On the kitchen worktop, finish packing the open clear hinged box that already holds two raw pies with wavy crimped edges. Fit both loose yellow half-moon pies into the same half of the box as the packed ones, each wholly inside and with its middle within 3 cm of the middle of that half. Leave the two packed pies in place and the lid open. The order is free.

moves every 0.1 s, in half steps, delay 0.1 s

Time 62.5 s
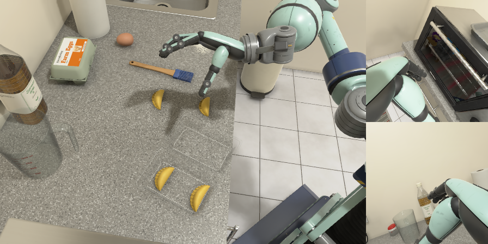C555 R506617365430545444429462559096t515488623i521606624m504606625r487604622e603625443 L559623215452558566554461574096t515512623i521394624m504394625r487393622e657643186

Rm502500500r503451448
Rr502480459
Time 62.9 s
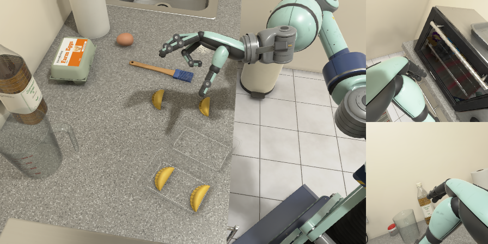C555 R506617365430545444429462559096t515488623i523606624m506606625r490540573e603625443 L559623215452558566554461574096t515512623i521394624m504394625r487393622e657643186

Ri500498501r500500495
R499508511503496498500t500504501i500493501m500496500r500501496
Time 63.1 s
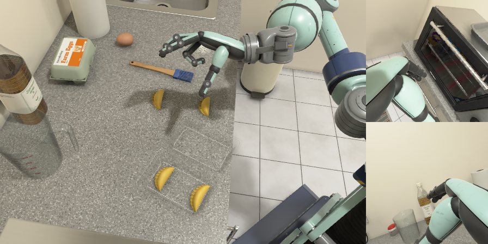C555 R506617365430545444429462559096t515488623i523606624m506606625r490539570e603625443 L559623215452558566554461574096t515512623i521394624m504394625r487393622e657643186

R492524532505488494500t500507501i500490501m500493500
R483534553509480488500t500509501i501489500m500490500
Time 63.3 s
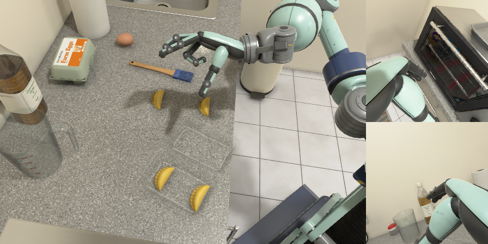C555 R506618366431546444428462558096t515489623i523602625m506605625r490540567e605625443 L559623215452558566554461574096t515512623i521394624m504394625r487393622e657643186

R478540570512476486500t500510500i501490500m500490500 L504500502
R483532566510478487500t500510500i500490500m500489500
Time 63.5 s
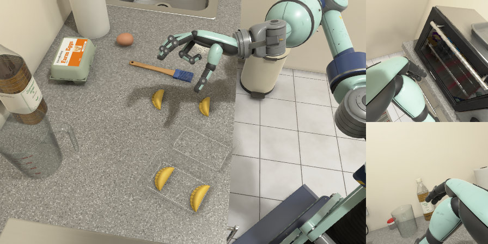C555 R504622371437550441422464552087t515495624i523594626m506599625r490540566e612624444 L559623215452558566554461574096t515512623i521394624m504394625r487393622e657643186

R489520549507484492500t500511500i500490500m500489500
R491512534505488494500t500511500i500490500m500489500 L503502498
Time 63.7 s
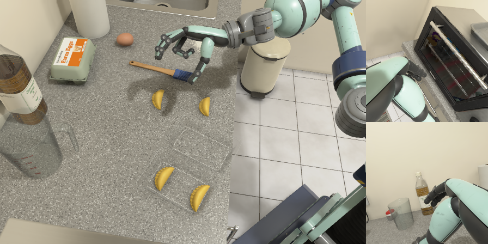C555 R501626380446557437416466542070t515503624i524586626m506590625r490540566e620615442 L559623216452558566554461574096t515512623i521394624m504394625r487393622e657643186

R492512529505490494500t500511500i500494500m500490500e495446481
R492510532505492496500t500510500i500495500m500495500e489462486
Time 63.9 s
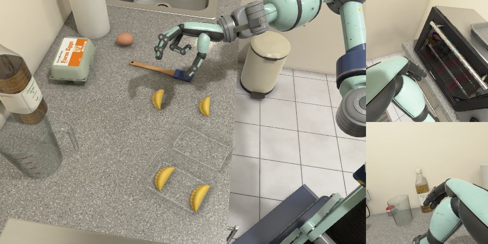C555 R500627382450558436414467538060t515508624i524581626m506585625r490540566e621612441 L559623215452558566554461574096t515512623i521394624m504394625r487393622e657643186

R491512534505492496500t500503500i500496500m500495500e483492498
R487516543505490494500t500503500m500496500e469548519
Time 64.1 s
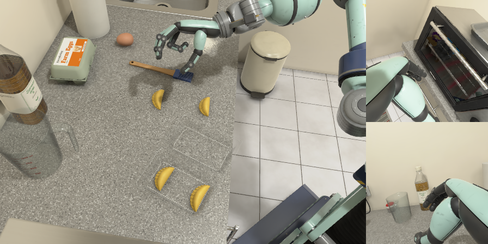C555 R499629386453561436411468534048t515516624i524577626m506580625r490540566e621607439 L559623215452558566554461574096t515512623i521394624m504394625r487393622e657643186

R484520548508486491500m500498500e456596534
R483524551510482490500t500499500m500499500e446598529
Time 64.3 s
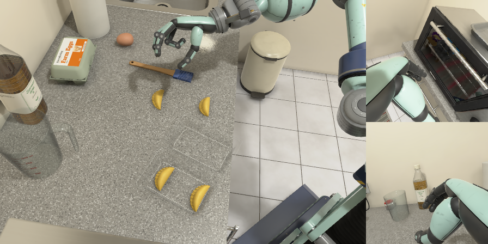C555 R498630390457563435410470531046t515516624i524576626m506577625r490540566e620611440 L559623215452558566554461574096t515512623i521394624m504394625r487393622e657643186

R481530557510480487500t500499500
R477538565513476485500t500504500i500498500m500497500r500500499
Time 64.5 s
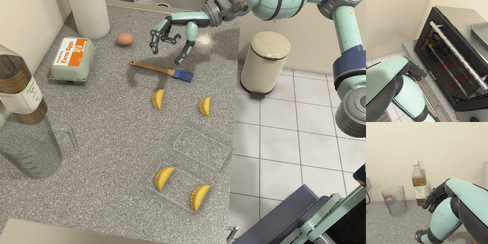C555 R496633395464566434407472524044t515517624i524575626m506577625r490540566e616621443 L559623215452558566554461574096t515512623i521394624m504394625r487393622e657643186

R474546568513472485500t500501500i500500499m500499500r500499500
R475556559513474485500t500501500i500501500r500500501
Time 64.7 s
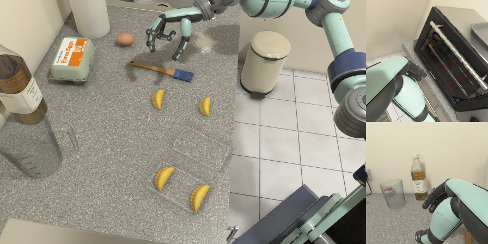C555 R493638404476572434403478511042t515518624i524574626m506575625r490540566e607632445 L559623215452558566554461574096t515512623i521394624m504394625r487393622e657643186

R482560539512476486500i500501500r500500501
R493558513510478487500
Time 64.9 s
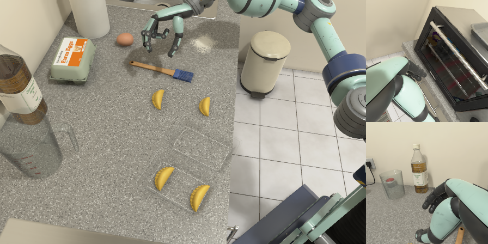C555 R491644410487575435401483500042t515518624i524575625m506575625r490540566e601634444 L559623215452558566554461574096t515512623i521394624m504394625r487393622e657643186

R498552494510484490500
R499544483508490494500
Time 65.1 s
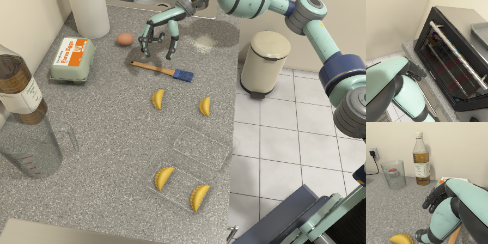C555 R490649410494577437401486494042t515518624i524575625m506575625r490540566e598635444 L559623215452558566554461574096t515512623i521394624m504394625r487393622e657643186

R502532483505494496500
R504516489
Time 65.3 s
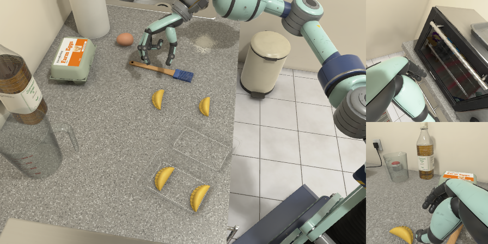C555 R490654409498579439401489489042t515518624i524575625m506575625r490540566e596635443 L559623215452558566554461574096t515512623i521394624m504394625r487393622e657643186

hold
hold
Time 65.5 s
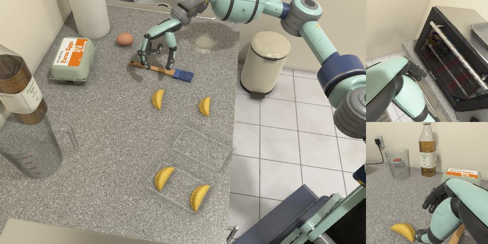C555 R490656408500579439401490488042t515518624i524575625m506575625r490540566e596635443 L559623215452558566554461574096t515512623i521394624m504394625r487393622e657643186

hold
hold
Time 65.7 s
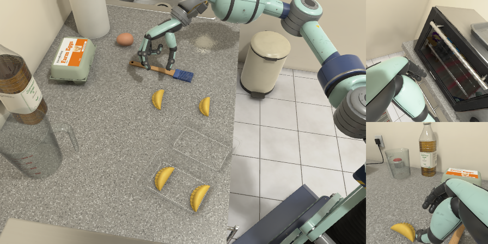C555 R490656408499580439401490488042t515518624i524575625m506575625r490540566e596635443 L559623215452558566554461574096t515512623i521394624m504394625r487393622e657643186

hold
R506498498
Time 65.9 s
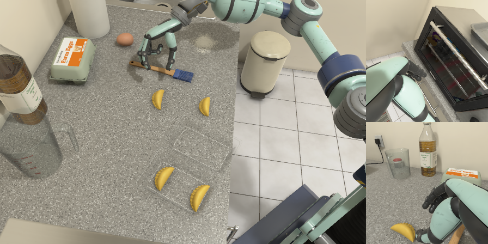C555 R490656408499580439401490488042t515518624i524575625m506575625r490540566e596635443 L559623215452558566554461574096t515512623i521394624m504394625r487393622e657643186

hold
hold
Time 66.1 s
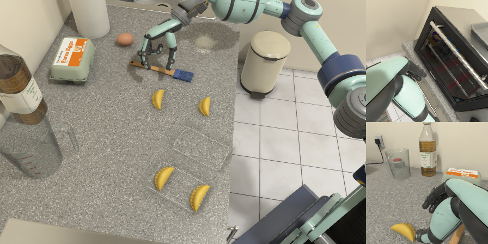C555 R490656408499580439401490488042t515518624i524575625m506575625r490540566e596635443 L559623215452558566554461574096t515512623i521394624m504394625r487393622e657643186

hold
R501508482500496500500
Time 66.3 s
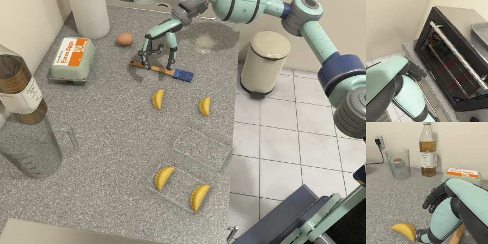C555 R490656407499580439401490488042t515518624i524575625m506575625r490540566e597635443 L559623215452558566554461574096t515512623i521394624m504394625r487393622e657643186

R498516461500494500500
R499526446500492500500
